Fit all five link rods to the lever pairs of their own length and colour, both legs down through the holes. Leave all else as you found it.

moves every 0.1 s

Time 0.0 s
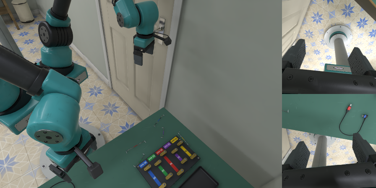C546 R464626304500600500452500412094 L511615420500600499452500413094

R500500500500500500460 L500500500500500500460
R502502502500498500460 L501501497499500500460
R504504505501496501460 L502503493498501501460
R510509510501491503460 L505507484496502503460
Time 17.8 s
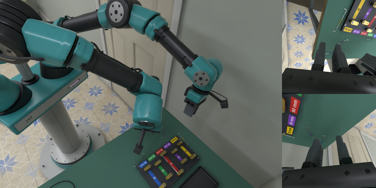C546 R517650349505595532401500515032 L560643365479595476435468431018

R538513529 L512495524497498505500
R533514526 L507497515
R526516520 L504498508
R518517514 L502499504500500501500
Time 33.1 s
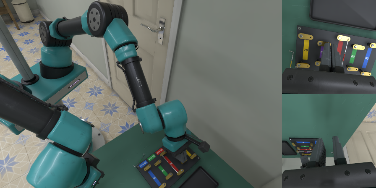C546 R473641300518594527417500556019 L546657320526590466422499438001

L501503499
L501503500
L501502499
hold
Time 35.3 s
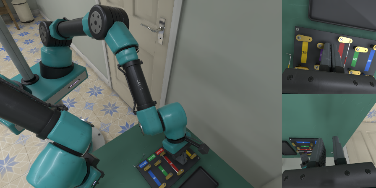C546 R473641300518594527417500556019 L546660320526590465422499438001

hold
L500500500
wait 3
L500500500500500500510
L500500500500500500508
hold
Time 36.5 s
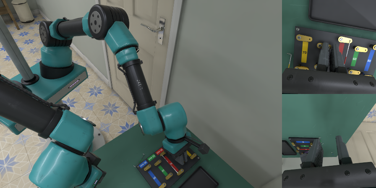C546 R474641301518594527417500555031 L546660320526590465422499438007

R517505513 L500490500
R524508519 L500486502500500502511
R531510524 L499485507500500506500
R535511527 L498487514499500510500
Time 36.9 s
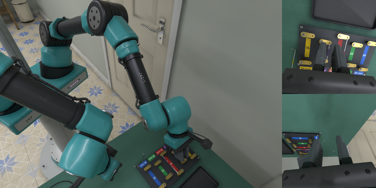C546 R484644308518594527417500555032 L546655321523591465422496438016

R537511529 L496490521498500516500
R538512529 L493490528497500521500
R539513530 L492489534495500526500
R536513528 L491488536494500529500
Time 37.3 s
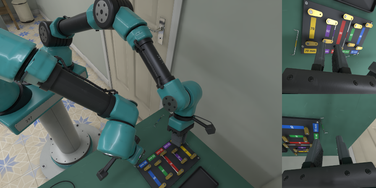C546 R501650321518595527417500555032 L544650333496592461427470438018

R531514524 L492487536493501529500
R524515518 L492486534493501527500
R517517513 L494489531494500523500
R509515507 L495492523495500518500
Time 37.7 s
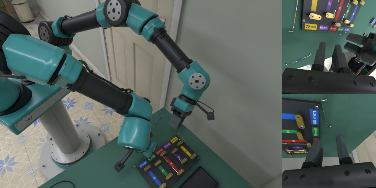C546 R513657330518595527417500555032 L540644348460578452447437444018

R504511503 L497495515497500512500
R501505501 L499497509498500507500
R500502500
R500501500499500500500
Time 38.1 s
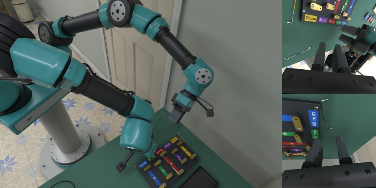C546 R513659330518594527417500556032 L540643352453572449453431445018

hold
hold
R500500500500500500477
R500501500
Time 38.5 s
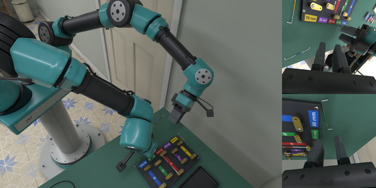C546 R513660330518595527417500556022 L540643352453572450453431445018

R499504499500501500500
R499506499
R500507500500501500500
R500508500500501500500
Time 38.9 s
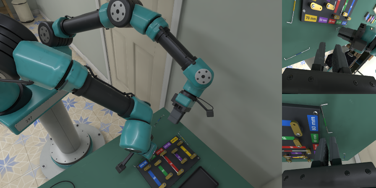C546 R513662330519595526418500557008 L540643352453572450453431445018

R499507500500501500500
R499506500500501500500
R500506500
R500506500
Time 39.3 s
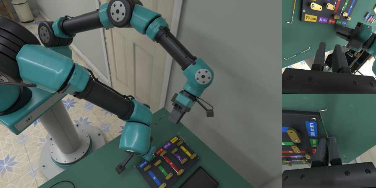C546 R513665330519595526418500558008 L540643352453572450453431445018

R500505500
R500505500
hold
R500502499
R500502499500500500493
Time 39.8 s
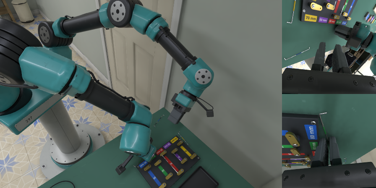C546 R513667330519595526418500558008 L540643352453572450453431445018

hold
hold
R500502500
hold
hold
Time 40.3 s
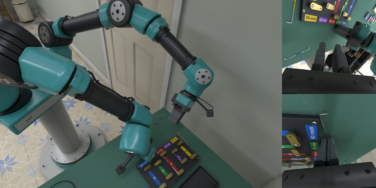C546 R513667330519595526418500558001 L540643352453572450453431445018

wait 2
R500498501
R500494501
R500486500
R499480500500499500500
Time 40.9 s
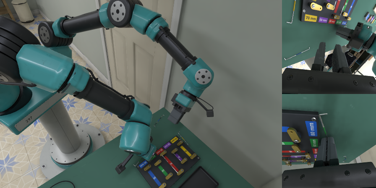C546 R513664330519595526418500558001 L540643352453572450453431445018

R498480501500494500500
R497484503500489500500 L499500500
R495490505500482500500 L496501498
R493494506500475500500 L492502494
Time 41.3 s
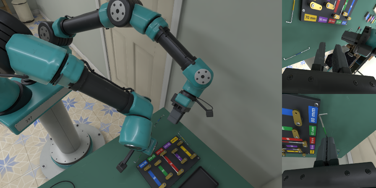C546 R512657331516595528412500547001 L539643352453572450453431445018

R492497506500470500500 L484504487
R491497506501468498500 L476506481
R491497507502468494500 L469507476
R493497507503470488500 L465508474
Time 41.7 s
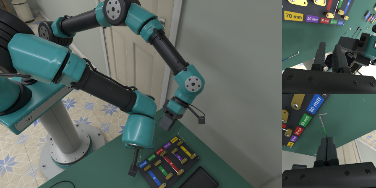C546 R508655334504594534400505498001 L529646344453572450453431445018

R494496508507472483500 L468508476
R494496508511474480500 L474507480
R495495508515477478500 L482504486
R495494509519481478500 L488502491
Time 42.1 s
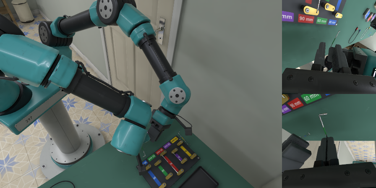C546 R505654338512587548412531465001 L518648335453572450453431445018

R495494508520486481500 L495501496
R496494507519491484500
R497496505515496488500
R498498503510499493500 L500500500
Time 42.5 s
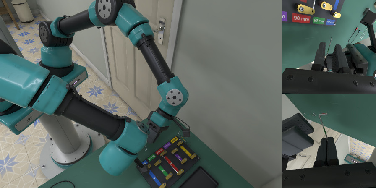C546 R503651341524564573433565465001 L516649334453572450453431445018

R499499502506500497500
hold
hold
L500500500500501500490
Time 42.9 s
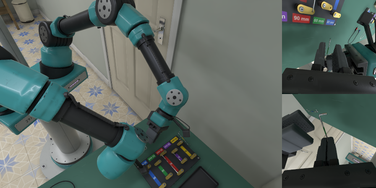C546 R503651342525559577435569468001 L516649334453572450453431445018

L499501499
L498503498
L497505496498501499500
L496506495
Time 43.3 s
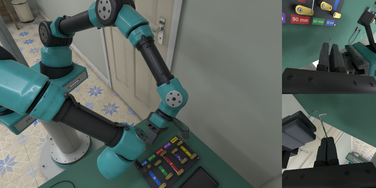C546 R503651342525559577435569468001 L515650333452572450452431446007

L495506495498501499500
L496506495
L497505496
L498503497
